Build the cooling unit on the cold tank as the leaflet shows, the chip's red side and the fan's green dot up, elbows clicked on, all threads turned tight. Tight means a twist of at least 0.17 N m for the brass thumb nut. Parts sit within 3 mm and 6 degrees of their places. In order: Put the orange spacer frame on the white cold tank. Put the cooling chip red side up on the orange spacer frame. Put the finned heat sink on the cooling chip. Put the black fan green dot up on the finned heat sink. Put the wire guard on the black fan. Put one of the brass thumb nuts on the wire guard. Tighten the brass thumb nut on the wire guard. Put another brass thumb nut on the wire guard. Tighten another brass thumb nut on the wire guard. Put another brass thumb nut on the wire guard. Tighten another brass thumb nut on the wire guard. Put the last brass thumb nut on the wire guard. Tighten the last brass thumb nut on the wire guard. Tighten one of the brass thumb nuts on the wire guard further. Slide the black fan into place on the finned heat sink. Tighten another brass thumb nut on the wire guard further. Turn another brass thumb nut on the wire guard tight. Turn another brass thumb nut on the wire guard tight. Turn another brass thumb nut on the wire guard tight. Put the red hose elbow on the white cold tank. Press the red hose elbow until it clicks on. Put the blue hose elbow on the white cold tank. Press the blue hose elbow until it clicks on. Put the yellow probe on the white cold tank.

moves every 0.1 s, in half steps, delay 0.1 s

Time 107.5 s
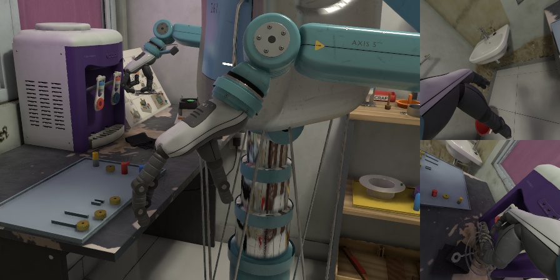C518 R443568591500600500408500460010t518529607i518563608m506545563e531522582 L495560373500600500590500543096t515512623i521394624m504394625e590511377

R561500594500526500500
R561502591502526499500
R563504590502526499500
R563508590500526500500
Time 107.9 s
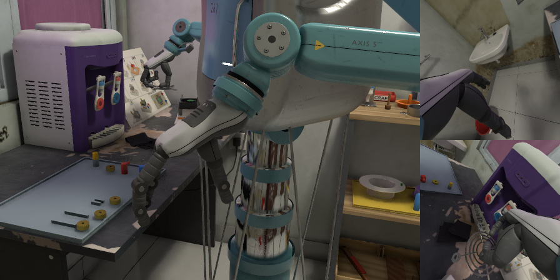C518 R456568611500600500402500479010t518529607i518563608m506545563e538518581 L495560373500600500590500543096t515512623i521394624m504394625e590511377

R563512586500526500500
R559516576500522500500
R554520568502514499500
R545524557502506499500
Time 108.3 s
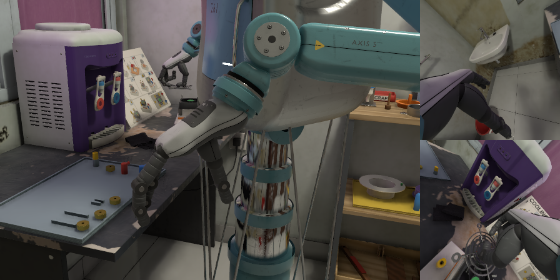C518 R469571629500600500400500496010t518529607i518563608m506545563e541516581 L495560373500600500590500543096t515512623i521394624m504394625e590511377

R535528544
R524534527
R514530515
hold
